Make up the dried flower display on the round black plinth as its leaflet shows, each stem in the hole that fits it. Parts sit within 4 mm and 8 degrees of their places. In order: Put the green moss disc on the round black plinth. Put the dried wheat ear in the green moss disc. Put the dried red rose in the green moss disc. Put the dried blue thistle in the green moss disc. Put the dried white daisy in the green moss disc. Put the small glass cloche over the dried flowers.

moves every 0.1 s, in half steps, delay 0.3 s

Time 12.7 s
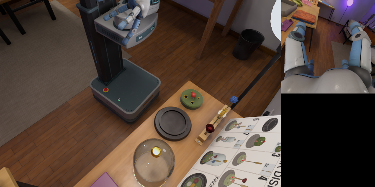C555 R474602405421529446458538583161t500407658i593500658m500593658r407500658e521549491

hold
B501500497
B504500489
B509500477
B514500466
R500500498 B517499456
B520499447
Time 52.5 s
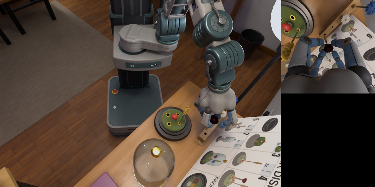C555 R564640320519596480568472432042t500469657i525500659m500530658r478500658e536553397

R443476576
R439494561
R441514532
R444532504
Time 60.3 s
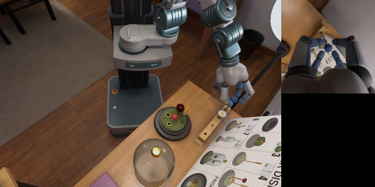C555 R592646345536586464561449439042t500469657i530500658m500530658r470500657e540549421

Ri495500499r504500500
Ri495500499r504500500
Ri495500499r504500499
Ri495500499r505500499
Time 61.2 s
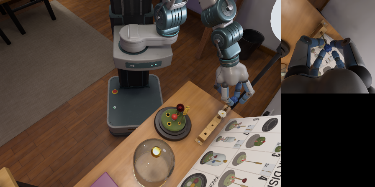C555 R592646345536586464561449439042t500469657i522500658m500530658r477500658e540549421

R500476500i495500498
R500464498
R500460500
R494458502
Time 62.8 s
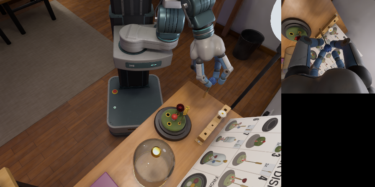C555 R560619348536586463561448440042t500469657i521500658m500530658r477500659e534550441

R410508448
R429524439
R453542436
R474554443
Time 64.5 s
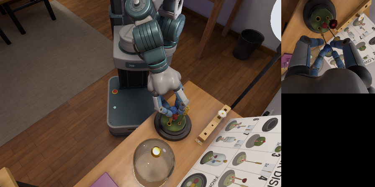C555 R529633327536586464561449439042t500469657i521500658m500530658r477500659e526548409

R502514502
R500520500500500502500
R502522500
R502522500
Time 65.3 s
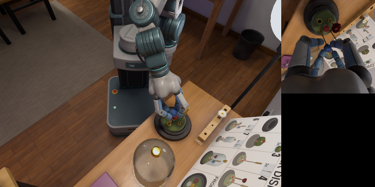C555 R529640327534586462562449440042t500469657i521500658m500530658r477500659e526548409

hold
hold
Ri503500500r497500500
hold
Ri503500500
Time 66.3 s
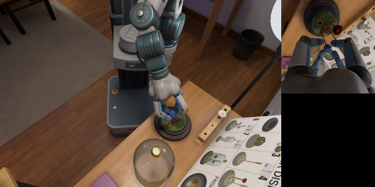C555 R529642327534586462562449440042t500469657i524500658m500530658r474500659e525548408

hold
hold
hold
hold
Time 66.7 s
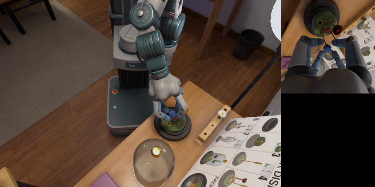C555 R529642327534586462562449440042t500469657i528500657m500530658r470500657e525548408

hold
hold
hold
R494486506
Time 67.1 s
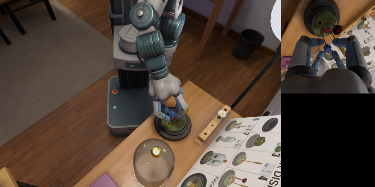C555 R529642327534586462562449440042t500469657i531500657m500530658r470500657e525548408

R489470514
R489454524
R493446532
R506442542498500498500
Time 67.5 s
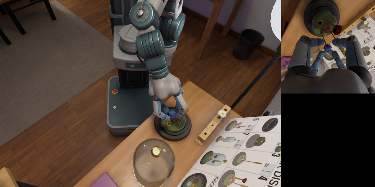C555 R529641327534586462562449440042t500469657i531500657m500530658r470500657e525548409

R526446551498500496500
R552464552
R574484547500498496500
R589508536498498494500
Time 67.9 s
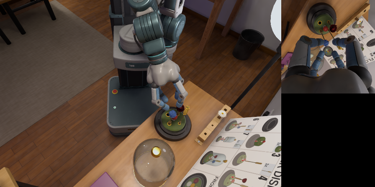C555 R528630334534586461562449441042t500469657i531500657m500530658r470500657e530548418

R595526524498500494500
R596540512498500494500
R594548504498500494500
R588554498498500494500
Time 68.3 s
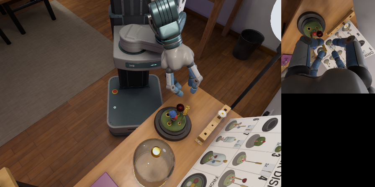C555 R542626343537584460561446442042t500469657i531500657m500530658r470500657e537549431

R584556494498500496500
R572552491496500498500
R560544491496500498500
R540530494498500498500e513506473
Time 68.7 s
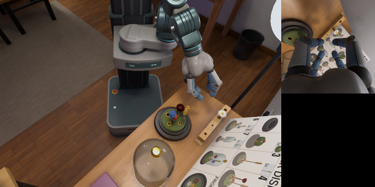C555 R562636344540582460558443442042t500469657i531500657m500530658r470500657e533548432

R526518495
R514510501
R506506496
hold
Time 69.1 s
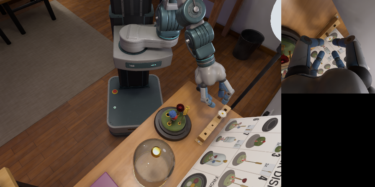C555 R575645342542581459557442443042t500469657i531500657m500530658r470500657e534548424

hold
hold
hold
R510520490
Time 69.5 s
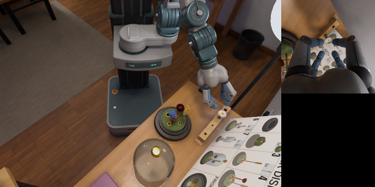C555 R577646342542581458557441443042t500469657i531500657m500530658r470500657e535549423

R519538481
R523548475
R523544477
R519534483
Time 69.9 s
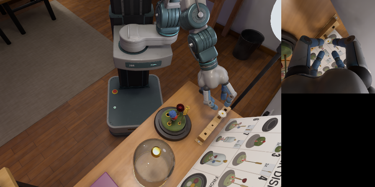C555 R578649341542581459557441443042t500469657i531500657m500530658r470500657e535549421

R513524487
R506514492
R502508496
hold
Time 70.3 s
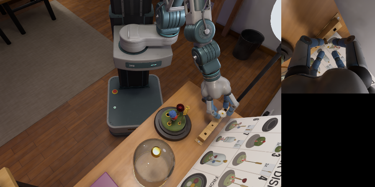C555 R583658337542581459557441443042t500469657i531500657m500530658r470500657e539552410

hold
hold
Ri497500501r503500501
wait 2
Ri497500500r503500500
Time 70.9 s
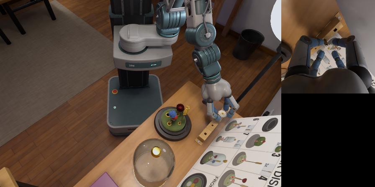C555 R583659336542581458557441443042t500469657i531500657m500530658r470500657e539553408

Ri497500500r503500500
Ri497500500r504500500
Ri497500500r504500500
Ri496500500r504500499
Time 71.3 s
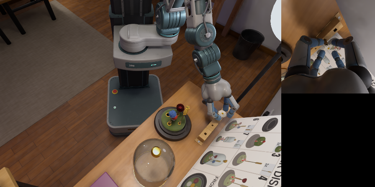C555 R583659336542581458557441443042t500469657i527500658m500530658r473500658e539553408

Rr505500499
hold
Ri496500499
Ri495500499
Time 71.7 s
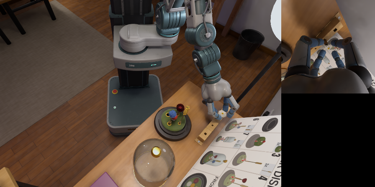C555 R583659336542581458557441443042t500469657i525500659m500530658r476500658e539553408

hold
R500492500
R500476500
R500464500
R500460500
R496460502
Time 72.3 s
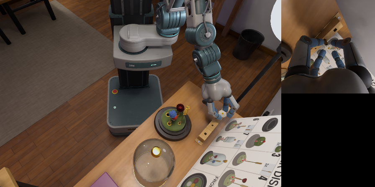C555 R583658336542581458557441443042t500469657i525500659m500530658r476500659e539553408

R488456507
R467454519
R443456532
R422464541
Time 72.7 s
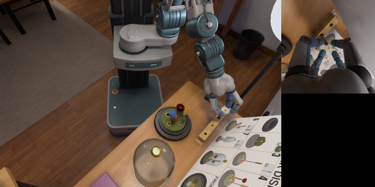C555 R583650336542581458557441443042t500469657i525500659m500530658r476500659e538551414

R412472542500498500500
R404480538
R399486532502498500500e497502530
R395494522502498500500
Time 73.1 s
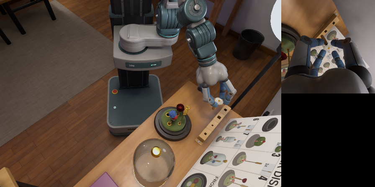C555 R572641342542581458557441443042t500469657i525500659m500530658r476500659e534548426

R393502514
R396512490500498500500
R403520472
R418526458502498500500
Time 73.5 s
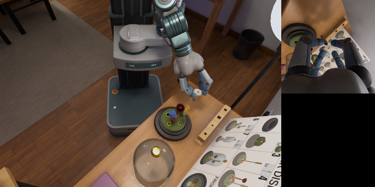C555 R552638349542581459558441444042t500469657i525500659m500530658r476500659e533548434

R442528449
R468526455
R489518468
R501512482
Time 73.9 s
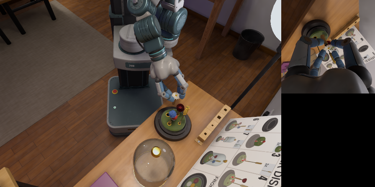C555 R532641345543581459558441445042t500469657i525500659m500530658r476500659e527548421

R502506492
R502502496
hold
hold
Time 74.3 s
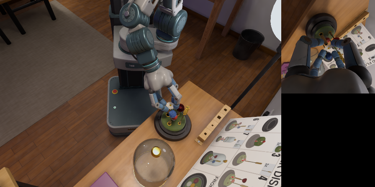C555 R528646338543581460559441444042t500469657i525500659m500530658r476500659e522550412

R500500500
hold
hold
R498508500
R498514502
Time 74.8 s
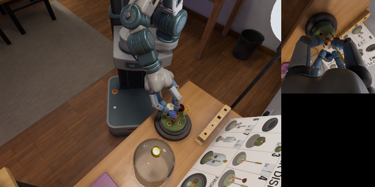C555 R528646337543581460559441444042t500469657i525500659m500530658r476500659e522550412

R498516500
R500516500
R502520500
R500522500
R500522500
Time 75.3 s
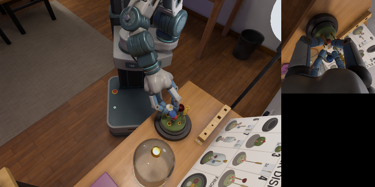C555 R528648337543581459559441444042t500469657i525500659m500530658r476500659e521550411

R500518500502500500500
R500512500
R500508500
hold
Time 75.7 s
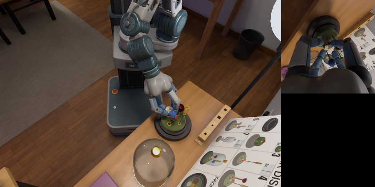C555 R528653337543581460559441444042t500469657i525500659m500530658r476500659e519551408

hold
hold
Ri503500499r497500499
hold
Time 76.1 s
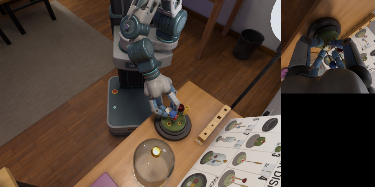C555 R528655337543581460559442444042t500469657i525500659m500530658r476500659e519552407

hold
Ri504500500r496500500
Ri503500500r496500500
hold
Ri501500499
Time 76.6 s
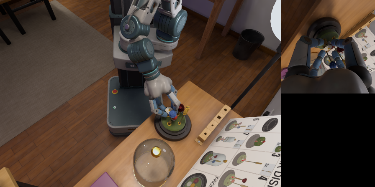C555 R528655337543581460559442444042t500469657i527500658m500530658r474500658e519552407

hold
hold
R490490508
R479480517500504498500
R469466521502512496500
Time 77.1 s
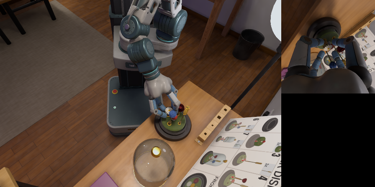C555 R528655337543581460559442444042t500469657i530500658m500530658r470500658e519552407

R465452519506522494500
R462434502508536492500
R465424484510548488500
R471426467511554486500
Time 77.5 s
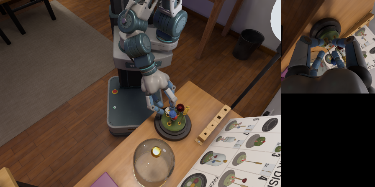C555 R525651340542581459556441441042t500469657i530500658m500530658r470500658e520550410

R478432457511556484500
R484438451509558484500
R488442447507558484500
R492446446505558484500
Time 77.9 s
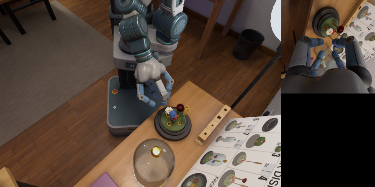C555 R517636338534581452529443423042t500469657i530500658m500530658r470500658e527548417

R494450442505558484500
R495452440505558484500
R495452434503558484500
R495452428501558482500
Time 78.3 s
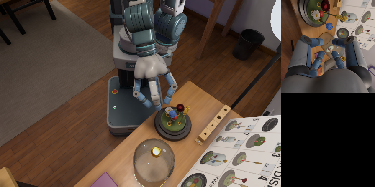C555 R514624327521581445489447416042t500469657i530500658m500530658r470500658e531548420

R497452424501554482500
R497460428499544486500
R497470436498532490500
R496480454498520494500
